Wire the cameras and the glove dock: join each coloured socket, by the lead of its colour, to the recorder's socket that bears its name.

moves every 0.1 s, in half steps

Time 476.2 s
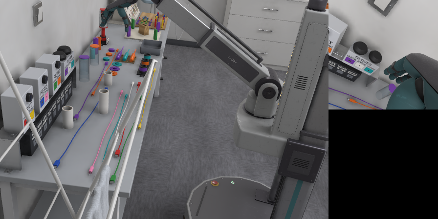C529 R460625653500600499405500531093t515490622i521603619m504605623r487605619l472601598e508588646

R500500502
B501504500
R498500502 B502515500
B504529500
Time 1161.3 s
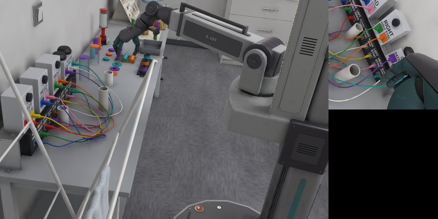C529 R474653650494597522406502466060t515510622i521585623m504585623r488586620l472586605e522605637

hold
hold
hold
hold
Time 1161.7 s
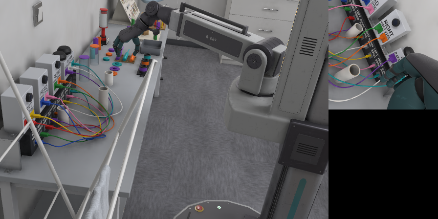C529 R474653650494597522406502466060t515510622i521585623m504585623r488586620l472586605e522605637

done
